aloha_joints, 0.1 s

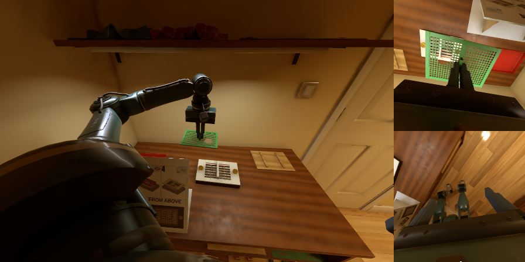R joints 111 45 -89 114 -70 98 -110, 384 -162 388, 0 0 -100, 0 -100 0, 110. L joints 82 71 -70 106 90 -102 -109, 420 370 309, 0 1 -100, -59 81 0, 5. Torso joints 467. Base. Head 45 34. Camera 92 63 634, 59 58 -56, 71 -71 0
[1.428, 1.246, -1.225, 1.851, 1.578, -1.789, -1.911, 0.04, 1.942, 0.789, -1.559, 1.991, -1.218, 1.711, -1.912, 1.00, 0.467, 0.000, 0.000, 0.000, 0.784, 0.595]

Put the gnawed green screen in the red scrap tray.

[1.429, 1.242, -1.225, 1.850, 1.577, -1.791, -1.909, 0.00, 1.941, 0.791, -1.560, 1.989, -1.218, 1.711, -1.915, 1.00, 0.467, -0.012, 0.014, -0.001, 0.784, 0.595]
